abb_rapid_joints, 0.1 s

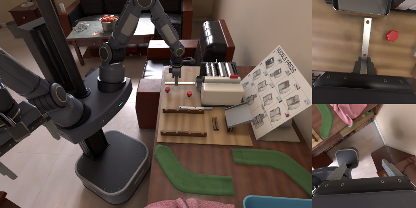R joints 49 1 36 80 -20 94 -16, 363 -406 394, 0 0 -100, 0 -100 0, 110. L joints -7 34 -48 117 16 28 -21, 348 385 54, 0 0 -100, 43 -90 0, 15. Torso joints 510. Base. Camera 766 -461 786, -41 59 -69, 85 52 -6
T_ROB_R: MoveAbsJ [49.3,0.7,35.6,80.5,-19.9,93.9,-16.0], vmax, fine, tool0;
T_ROB_R: g_MoveTo 110.0;
T_ROB_L: MoveAbsJ [-7.0,33.8,-48.1,116.9,16.3,28.3,-21.3], vmax, fine, tool0;
T_ROB_L: g_MoveTo 15.2;
Set_torso [509.7];
Set_base [0.0,0.0,0.0];

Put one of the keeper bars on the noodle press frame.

T_ROB_R: MoveAbsJ [49.3,0.6,35.5,80.5,-19.8,93.8,-16.0], vmax, fine, tool0;
T_ROB_L: MoveAbsJ [-8.0,33.0,-49.1,116.8,15.7,29.3,-20.9], vmax, fine, tool0;
T_ROB_L: g_MoveTo 6.7;
Set_base [0.0,-0.1,0.0];
